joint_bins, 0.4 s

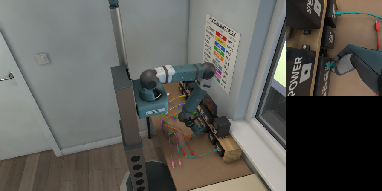R joints 0 85 123 -63 124, 426 17 45, 73 49 -47, -3 -66 -75, 0, tips 14 37 124, 16 58 126, 7 45 63. Torso joints 804. Base. Camera -127 -996 1219, 11 79 -60, 97 -21 -9

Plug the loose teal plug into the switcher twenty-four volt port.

128 128 128 127 126 0 126 118 134 126 138 134 128 128 128 128 128 128 128
